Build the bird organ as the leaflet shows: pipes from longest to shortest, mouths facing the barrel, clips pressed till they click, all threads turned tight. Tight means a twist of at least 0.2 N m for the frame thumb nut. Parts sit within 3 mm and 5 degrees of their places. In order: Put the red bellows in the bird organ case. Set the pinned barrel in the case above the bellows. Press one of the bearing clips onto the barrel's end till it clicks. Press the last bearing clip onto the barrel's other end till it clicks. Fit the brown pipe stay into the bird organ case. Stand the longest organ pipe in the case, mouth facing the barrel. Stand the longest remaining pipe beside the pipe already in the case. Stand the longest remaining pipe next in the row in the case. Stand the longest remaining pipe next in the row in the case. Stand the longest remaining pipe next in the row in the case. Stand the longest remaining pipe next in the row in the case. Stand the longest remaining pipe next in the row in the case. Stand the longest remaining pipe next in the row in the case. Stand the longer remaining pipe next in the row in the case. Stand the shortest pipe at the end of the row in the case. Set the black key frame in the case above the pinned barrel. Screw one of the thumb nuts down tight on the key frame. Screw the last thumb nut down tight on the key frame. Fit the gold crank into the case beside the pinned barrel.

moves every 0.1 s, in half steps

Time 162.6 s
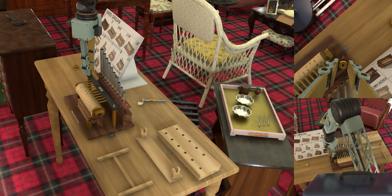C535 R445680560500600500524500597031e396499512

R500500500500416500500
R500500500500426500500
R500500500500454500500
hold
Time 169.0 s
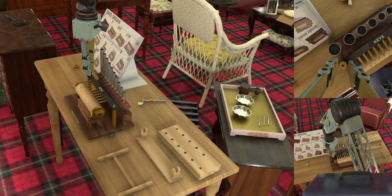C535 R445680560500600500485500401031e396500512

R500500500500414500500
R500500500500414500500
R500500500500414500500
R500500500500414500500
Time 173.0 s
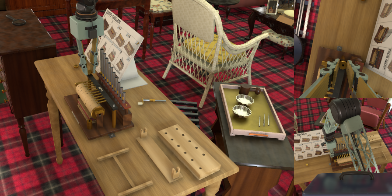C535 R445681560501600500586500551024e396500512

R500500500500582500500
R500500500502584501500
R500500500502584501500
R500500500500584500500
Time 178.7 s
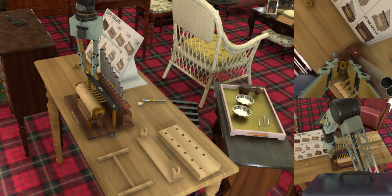C535 R445681560501600500598499481031e396500513

R500500500500418500500
R499500502500416500500
R500500500500416500500
R500500500500416500500
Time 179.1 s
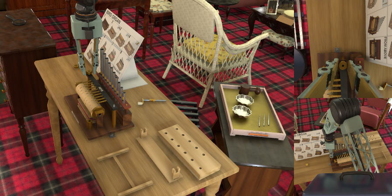C535 R445681560501600500591499540031e396500512

R500500500499418502500
R500500500499418502500
R500500500500418500500
R500500500500418500500
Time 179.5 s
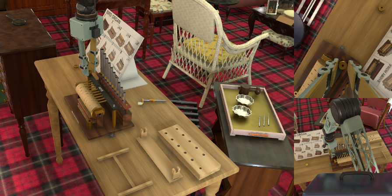C535 R445681560500600500553500585031e396500512

R500500500500416500500
R500500500500416500500
R498500499500418500500
R500498500500436500500
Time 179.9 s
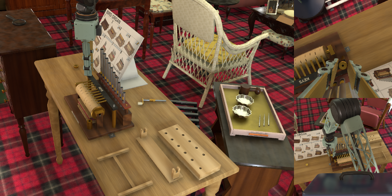C535 R445681560500600500495500600031e396500512

R500500500500468500500
hold
R500500500500500500500
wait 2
R500500500500500500488
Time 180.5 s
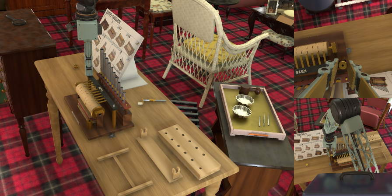C535 R445681560500600500480500598031e396500512

hold
hold
hold
R499500502
hold
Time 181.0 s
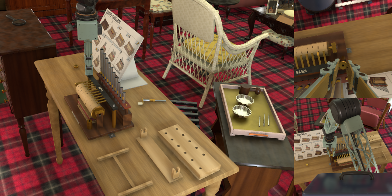C535 R445681560500600500480500598024e396500512

R499500502500518500500
R499500502500550500500
R499500502500576500500
R499500502500584500500
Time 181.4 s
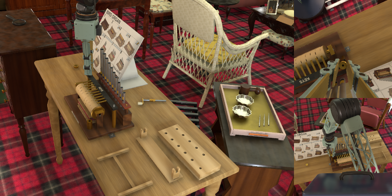C535 R445681560500600500510500599024e396500512

R499500502500584500500
R499500502500584500500
R499500502500584500500
R499500502501584498500
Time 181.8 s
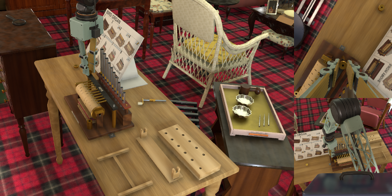C535 R445681560500600500565500576024e396500512

R499500502501584498500
R499500502500584500500
R499500502502584501500
R499500502502586501500
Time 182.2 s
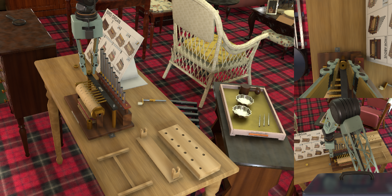C535 R445681560501600499597500526024e396500513

R499500502502586501500
R499500502502584501500
R499500502500584500500
R499502502500584500500
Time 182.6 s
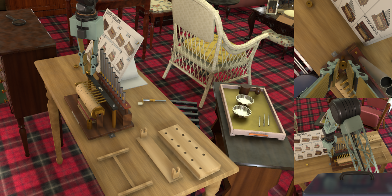C535 R445681560500600499594499466024e396500513

R499502502501584498500
R499502502502584499500
R499502502502584499500
R499502502500584500500
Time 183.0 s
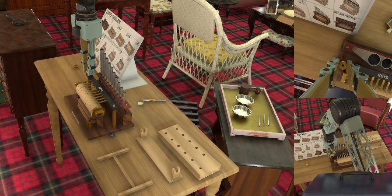C535 R445681560501600500558499419024e396500513

R499502502500584500500
R499502502502584501500
R499502502502586501500
R499502502502588501500
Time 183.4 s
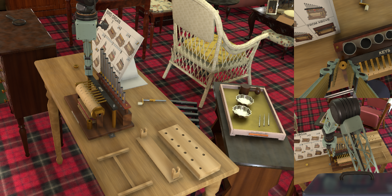C535 R445681560500600499502499400024e396500513

R499502502500588500500
R499502502500588500500
R499502502502588501500
R499502502502588499500
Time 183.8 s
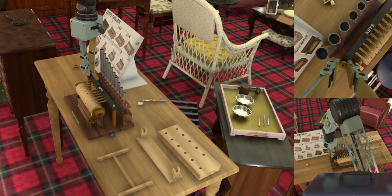C535 R445681560500600499442499418024e397500513

R499502502501588498500
R499502502500588500500
R499502502502588501500
R499502502502588501500
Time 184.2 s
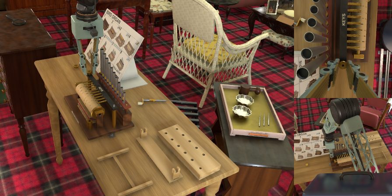C535 R445681560500600499405500468024e397500513

R499502502500588500500
R499502502500588500500
R499502502502588499500
R499502502502586499510
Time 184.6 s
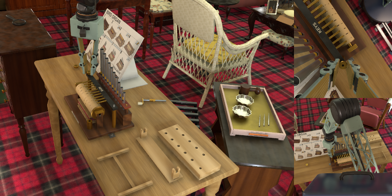C535 R445681560500600500405500530024e397500513

R499502502500562500507
R499502502500530500500
hold
R498498499500498500500
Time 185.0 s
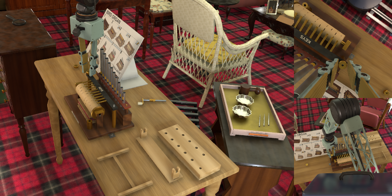C535 R445681560500600500417500556031e397500513

R500500500500474500500
R500500500500442500500
R501500498500420500500
R500500500500412500500
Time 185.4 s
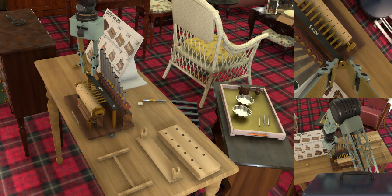C535 R445681560500600500403500524031e396500513

R500500500500412500500
R500500500500414500500
R500500500500414500500
R500500500500414500500
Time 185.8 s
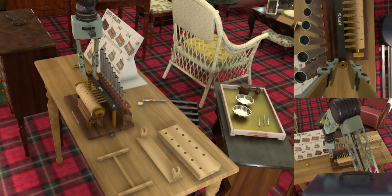C535 R445681560500600500408500462031e396500513

R500500500500414500500
R500498500500414500500
R500498500500414500500
R500500500498414499500
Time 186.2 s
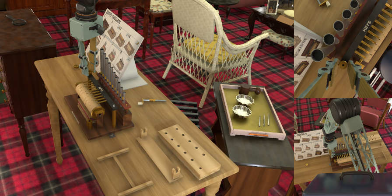C535 R445681560500600500448500415031e396500512

R500500500498414499500
R500500500499414502500
R501500498499414502500
R502500499500414500500
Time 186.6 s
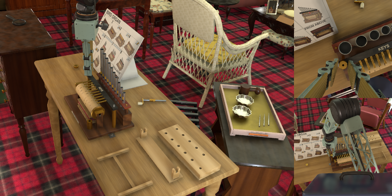C535 R445681560500600499508499400031e396500513

R500500500500416500500
R500500500500416500500
R500502500500418500500
R500500500500416500500
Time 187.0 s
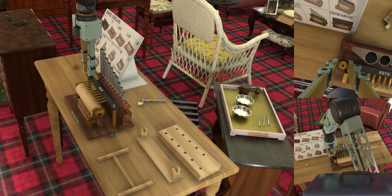C535 R445681560500600500563499423031e396500513

R500498500500416500500
R500500500500418500500
R500500500500418500500
R500500500500416500500
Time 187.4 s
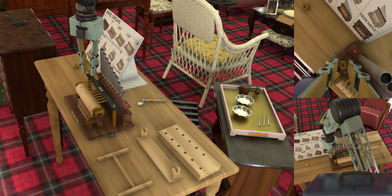C535 R445681560500600500596500472031e396500512

R500500500500416500500
R500500500500418500500
R500500500500418500500
R500498500500416500500
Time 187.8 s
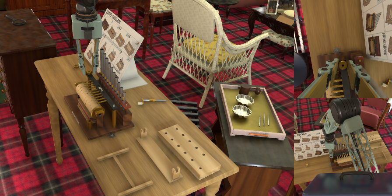C535 R445681560500600500595500532031e396500512

R500498500500418500500
R500500500500418500500
R500500500500424500500
R500500500500454500500
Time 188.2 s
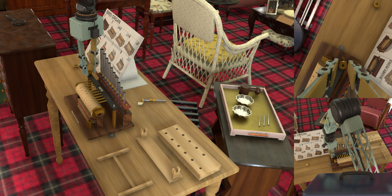C535 R445681560500600500561500579031e396500512

R500500500500484500500
hold
hold
R500500500500500500479
hold
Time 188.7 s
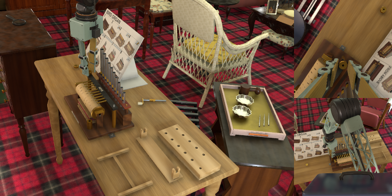C535 R445681560500600500555500583031e396500512

hold
hold
hold
hold
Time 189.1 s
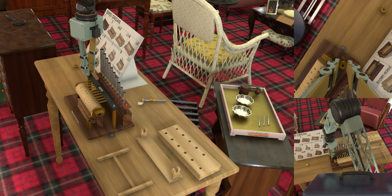C535 R445681560500600500555500583024e396500512

R500500500500508500500
R500500500500538500500
R500500500500566500500
R500500500500580500500
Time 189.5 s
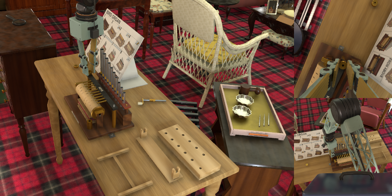C535 R445681560500600500574500567024e396500512

R500500500500584500500
R500500500500584500500
R500500500500582500500
R500500500500582500500
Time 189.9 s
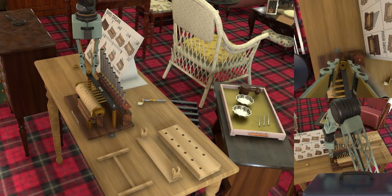C535 R445681560500600500599500514024e396500512

R500500500500584500500
R500500500500584500500
R500500500500582500500
R500500500500584500500
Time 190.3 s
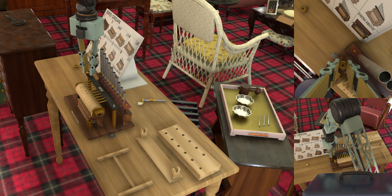C535 R445681560500600500589500455024e396500512

R500500500500584500500
R500500500500584500500
R500500500500584500500
R500500500500584500500
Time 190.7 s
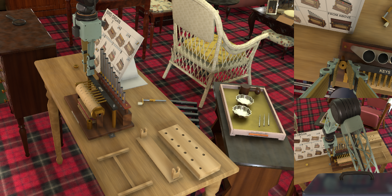C535 R445681560500600500547500412024e396500512

R500500500500586500500
R500500500500586500500
R500500500500586500500
R500500500500588500500
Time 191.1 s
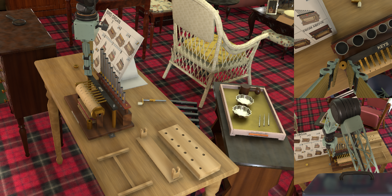C535 R445681560500600500487500401024e396500512

R500500500500588500500
R500500500500588500500
R500500500500500500500
hold
